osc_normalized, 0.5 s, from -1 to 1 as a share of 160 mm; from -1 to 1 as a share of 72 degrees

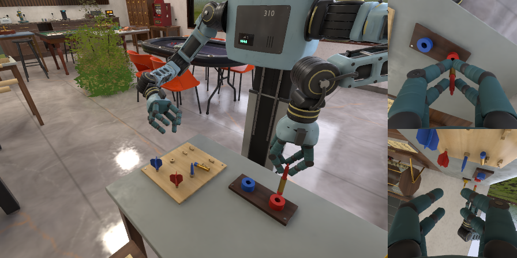R 488 -61 146, 25 90 -37, -94 15 -29, 26, tips 19 -21 131, 19 21 131, -19 21 131, -19 -21 131. L 403 288 142, 2 -1 -100, -47 88 -2, 0, tips 19 6 130, 19 -7 130, -19 -12 131, -19 11 131. Base. Camera 828 403 487, -59 -61 -53, -71 70 -2

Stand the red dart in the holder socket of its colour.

[0.000, 0.000, 0.000, 0.000, 0.000, 0.000, 0.53, 0.000, 0.000, 0.000, 0.000, 0.000, 0.000, 0.000, 0.000, 0.000, 0.000, 0.000, 0.000, -0.003, -0.005, -0.153, -0.002, 0.008, 0.000, 0.99, 0.000, 0.000, 0.000, 0.000, 0.000, 0.000, 0.000, 0.000, 0.000, 0.000, 0.000, 0.000, 0.000, 0.000, 0.000]
